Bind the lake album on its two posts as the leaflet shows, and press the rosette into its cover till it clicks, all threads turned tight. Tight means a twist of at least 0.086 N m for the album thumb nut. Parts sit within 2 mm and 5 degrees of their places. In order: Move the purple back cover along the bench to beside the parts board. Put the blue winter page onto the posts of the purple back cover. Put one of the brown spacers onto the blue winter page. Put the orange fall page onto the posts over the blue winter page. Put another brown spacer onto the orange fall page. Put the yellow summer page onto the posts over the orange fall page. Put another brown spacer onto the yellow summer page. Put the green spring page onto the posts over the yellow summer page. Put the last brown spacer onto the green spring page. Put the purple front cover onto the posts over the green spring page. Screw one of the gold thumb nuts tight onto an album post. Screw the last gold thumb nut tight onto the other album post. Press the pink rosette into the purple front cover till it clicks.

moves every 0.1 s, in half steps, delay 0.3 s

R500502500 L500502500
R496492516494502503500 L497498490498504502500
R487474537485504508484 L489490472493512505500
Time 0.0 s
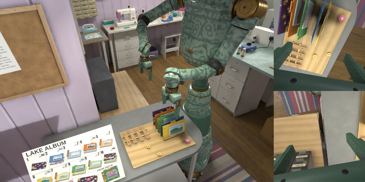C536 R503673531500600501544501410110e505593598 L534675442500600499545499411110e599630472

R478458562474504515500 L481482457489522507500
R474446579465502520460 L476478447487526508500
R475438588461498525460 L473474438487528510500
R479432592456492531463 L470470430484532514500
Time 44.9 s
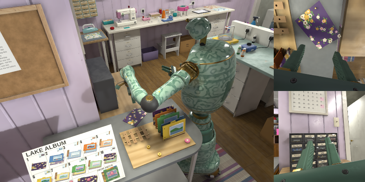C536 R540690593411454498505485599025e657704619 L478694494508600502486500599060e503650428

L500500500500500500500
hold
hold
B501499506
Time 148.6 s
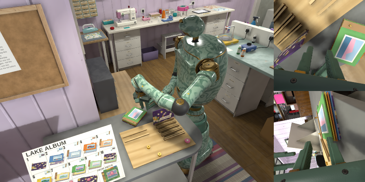C536 R503724505421518442511598516032e577720603 L500701476514599499420512559028e542656424

L539498495502546496500
L535500494503540494500
L525500495502530496500
L514502498502516498500
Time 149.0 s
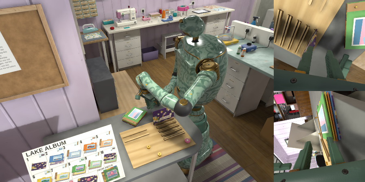C536 R503724505421518442511598516032e577720603 L509698475516599496449512585028e546656421

hold
hold
L500510502498498500495
L502520502498498500486
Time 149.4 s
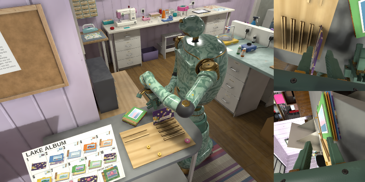C536 R503724505421518442511598516032e577720603 L513698474517598495465511593028e547656420

L504528500498500498500
L506532499498500498500
L508538499
L508540499
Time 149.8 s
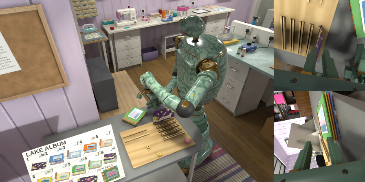C536 R503724505421518442511598516032e577720603 L513700474517598494465512593014e547658421

L506536499
L504528499
L504518499
L502512498498500502500
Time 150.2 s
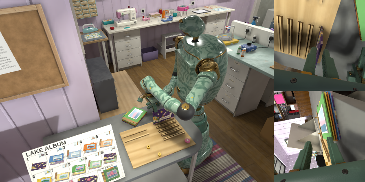C536 R503724505421518442511598516032e577720603 L515708474518598493465513593014e549663421

L502506500
L502502502500500500500
L500502500
L500502500500500500486
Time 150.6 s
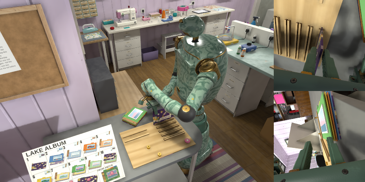C536 R503724505421518442511598516032e577720603 L515711473518598493465513593014e550665421

hold
hold
hold
hold
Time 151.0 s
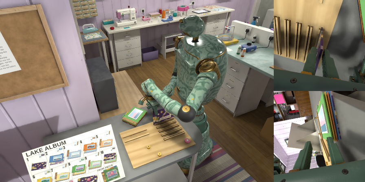C536 R503724505421518442511598516032e577720603 L515711473518598493465513593003e549665421

hold
R501492506505500509500 L500492500
R501480512510502515500 L500484502
R498470516513502522500 L502478500504500500500
R498468518517502526500 L502476498506500503500
R498470520519502528500 L502472496510500503500
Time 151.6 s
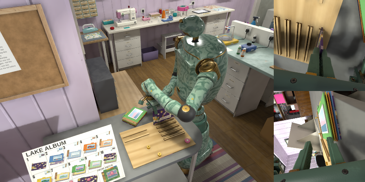C536 R503722506420517443507598519032e577720604 L515710473517598493465513593004e549663421

R499474522520504531500 L503470494512498503500
R500478520518502530500 L499470494513496506500
R500482520518502530500e483496524 L497472496515494506500
R500484520518502530500 L494472501513490506500
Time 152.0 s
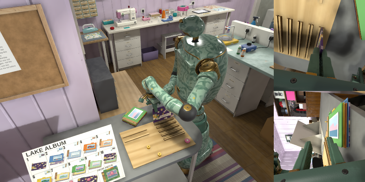C536 R503716509417509445491595529032e575719606 L515705473516599497465509593004e551661419

R499486522520504531497 L487472506511486505500
R499488522520504531500 L480474514507484505500
R500488520518502530500 L475474519505480505500
R500488520518502530500 L473474525503478504500
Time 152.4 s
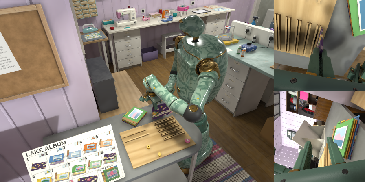C536 R502711514415496447469584544032e572718612 L514698473510599509459496591004e555659415

R502486520518502530500 L473474527501476504500
R502486518520502531500 L471474527501476504500
R502486518520502531500 L471474527501476504500
R502488520518502530500 L471474525501476504500
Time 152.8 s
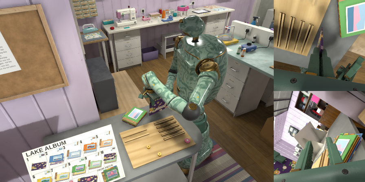C536 R502708519416484447452568556029e569717618 L509692477505599513446492584004e551656417

R502488520518502530500 L471474525503474504500e475488519
R502486518518502530500 L471474527503476504500
R502488518520504531497 L471474527501476504500
R502488518520504531497 L471472527501476504500
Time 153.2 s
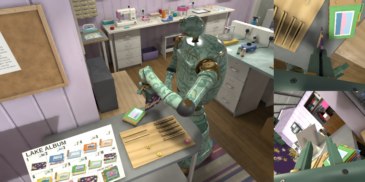C536 R502705523421473445440547565029e565715623 L502686482500599515432489572004e545653421

R502488518518502530500 L471472525501476504500
R502488518519502528500 L471474525501476504500
R502488518519502528500 L471476525503476504500
R504488519519502528500 L475476523503478504500
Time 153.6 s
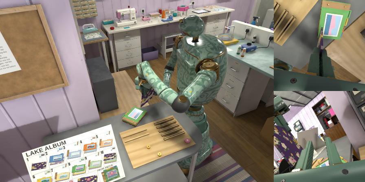C536 R502702527426464443433522571026e561712628 L495680488494599516420486558004e540649425

R504490517519502528500 L477480519501480504500
R502492514515502524500 L480482516500484504500
R501494510512500520500 L484486512502486502500
R501498506507500511500 L493492509
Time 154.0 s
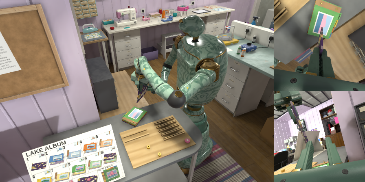C536 R503699531434457438432498574026e557708634 L489674493488598516412482544004e536645429

hold
L500500500500500502500
hold
hold
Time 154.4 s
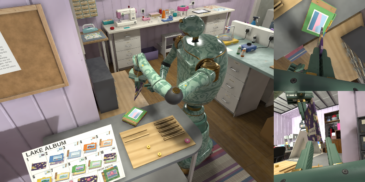C536 R503698533439454435434485573026e556706636 L486671495486598516409481536004e534643431

R495500495502488500500 L502502500
R487496492504476500496
R481494490506466499500
R479494487508460499500
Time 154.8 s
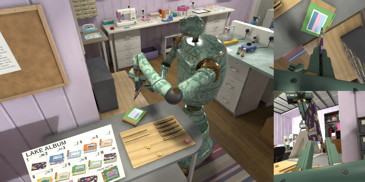C536 R503698532439455435433485573026e554705636 L486671495485598515409481536004e534643431

R478490483508460499500
R478490479506464499493
R483490478506474499500
R487490476504482499500
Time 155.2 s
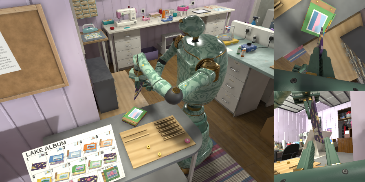C536 R499696530458458420417482553022e541696640 L486671495485598515409481536004e534643431

R491490479
R494492483
R497496490
R500500496500500500485
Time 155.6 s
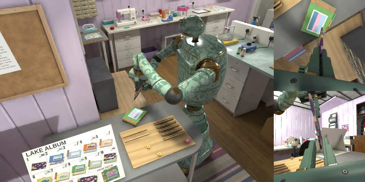C536 R495694525472461412409482537015e532690637 L486671495485598515409481536004e534643431

hold
hold
hold
hold
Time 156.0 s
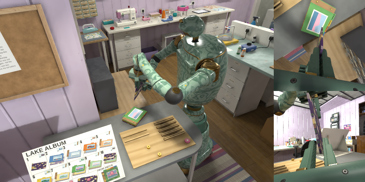C536 R494693523472461412409482537015e532691636 L486671495485598515409481536004e534643431

R500502500
hold
hold
hold
L502502500500500500512
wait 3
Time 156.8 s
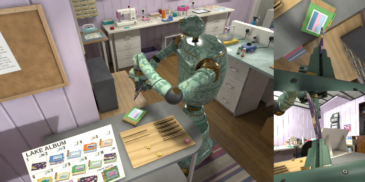C536 R494693523472461412409482537003e532691636 L486671495485598515409480536016e534643431

L502494498500500500503
L504480497
R503502504 L505470493500500500505
R505506511 L508468487500498498500
R506510513499500496500 L509476477500494498503
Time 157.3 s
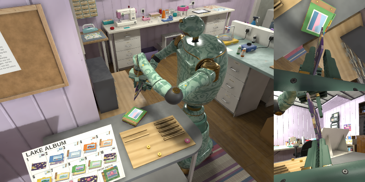C536 R494693523472461412409482537003e532691636 L487671495485598515409480536019e534643431

R507510511495502489500 L510492465498492498500
R508508501491504479500 L512514451499486496500
R505508489486504466500 L512538437497482494500
R502506480481506457500 L511556427497480494500
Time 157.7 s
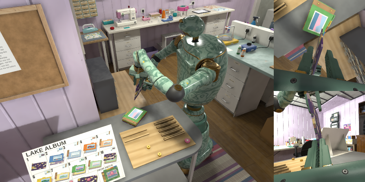C536 R495694525471461412408484537003e534691638 L488664491486598515408481534027e537637428

R503506474480508453500 L512566423497478494500e543538461
R503508472480508451500 L514570421497476494504
R503512474480508451500e537542464 L512568421497476494500
R503518476478508451500 L512568421497476494500
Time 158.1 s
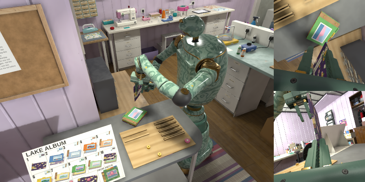C536 R496695523458462418410513541003e540699634 L490673477488599512403486521027e545643420

R501526478478508451500 L512568423495476493500
R503530478478508451500 L514570421495476493500
R502530480480508451500 L514568421497476496500
R502532480480508451500 L512570421497476496503
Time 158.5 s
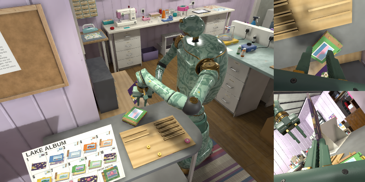C536 R496698517440469426424551541003e549708626 L493687460491599508400491504031e556650413

R502532480480508451500 L512570421497476494500
R504536482480508451500e533520462 L512570421497476494500
R506540481478508451500e529518461 L512568423495476493500
R506544481480508451500 L510566433495478495500
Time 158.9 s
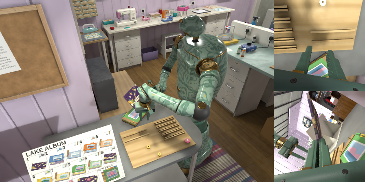C536 R497704512427483434451580535003e558714617 L496702443495600504401495486034e565654409

R506550481480506453500 L509562445496482498500
R506548483481506457500 L507556457498486498503
R508542487484506464500 L506548470498492498500
R505530491491504475500 L504534484498496500500
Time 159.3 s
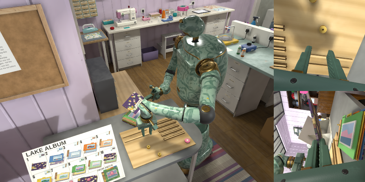C536 R498713508421503439486596523003e565718609 L498716427499600501405499470034e569657408

R502514496 L503516494
hold
L500500502500500500500
R502502500
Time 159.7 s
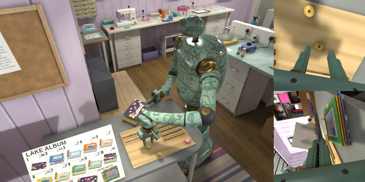C536 R499720505421516441509599514003e568719605 L500725422500600500406500465037e570660408

hold
hold
hold
L502514502
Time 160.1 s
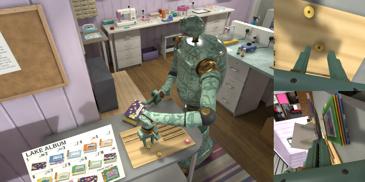C536 R499720505421516441509599515003e568719605 L499725422500600500406500465037e570659408

L501526504
L500534504
L500534504
L500528502
L500520500
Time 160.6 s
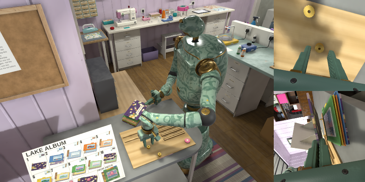C536 R499720505421516441509599515003e568719605 L500728422500600500407500464037e569661409

L502514500
L502508500
hold
hold
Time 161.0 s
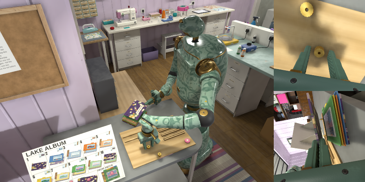C536 R499720505421516441509599515003e568719605 L499733423500600500407500465037e569663410

L500502500500500500463
hold
hold
hold
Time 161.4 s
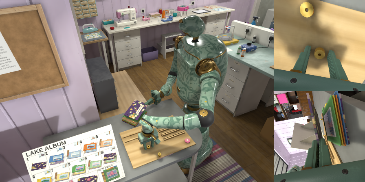C536 R499720505421516441509599515003e568719605 L499734423500600500406500465035e569663410

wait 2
L498484504500498500500
L493466511500494500500
L478458530500488500500
L461458552500480500500
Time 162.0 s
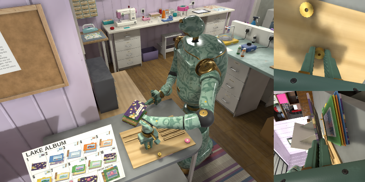C536 R499720505421516441509599515003e568719605 L499734423500600500407500464019e568663410

L445462574500472500500
L430468590500466500500
L423480599500462500500
L423490603500460500500
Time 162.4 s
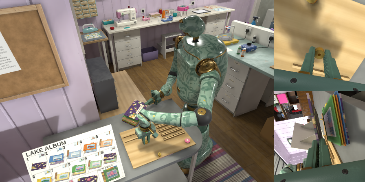C536 R499720505421516441509599515003e568719605 L495726429500600500410500456019e564662411

L423500601500460500500
L425506598500462502500
L435508585500468502500
L449508566500474502500
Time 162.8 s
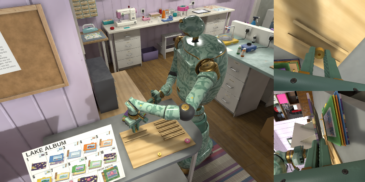C536 R499720505421516441509599515003e568719605 L477721451501600500428501431019e541663427

L473506537500486502500
L492506513
hold
hold
